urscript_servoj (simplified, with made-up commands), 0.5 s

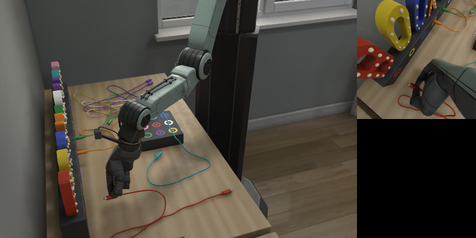R joints 16 24 68 -8 -78 133, 696 -194 84, 67 17 -72, -55 -54 -64, 0, tips 23 42 128, 25 67 131, 8 54 75, -13 52 67. Torso joints 768. Base. Camera 1377 190 840, -81 -22 -53, -26 97 -1
servoj([0.2797, 0.4161, 1.1951, -0.1314, -1.3570, 2.3222])
rq_move(255)
set_thumb([0.023, 0.042, 0.128])
set_index([0.025, 0.067, 0.131])
set_middle([0.008, 0.054, 0.075])
set_ring([-0.013, 0.052, 0.067])
set_torso([0.768])
set_base([0.000, 0.000, 0.0000])

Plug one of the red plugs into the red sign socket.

servoj([0.3153, 0.5864, 0.8239, -0.1299, -1.2240, 2.4991])
rq_move(254)
set_thumb([0.026, 0.061, 0.119])
set_index([0.029, 0.050, 0.120])
